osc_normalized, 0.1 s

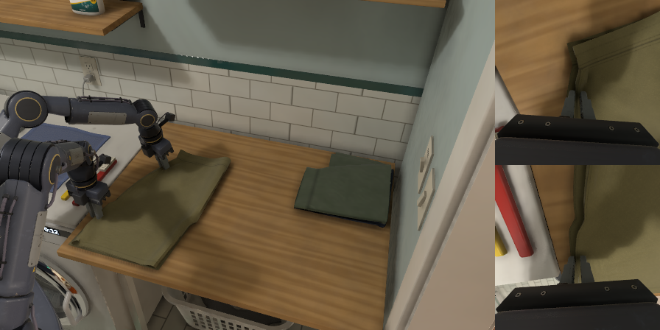R 398 153 23, 0 0 -100, 44 -90 0, 10. L 671 210 25, 18 2 -98, 11 -99 0, 10. Base. Camera 157 -798 927, 51 58 -64, 75 -67 -1

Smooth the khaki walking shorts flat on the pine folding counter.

[-0.002, 0.006, -0.002, 0.000, 0.000, 0.000, 0.86, 0.000, 0.008, -0.003, 0.000, 0.000, 0.000, 0.86, 0.000, 0.000, 0.000]
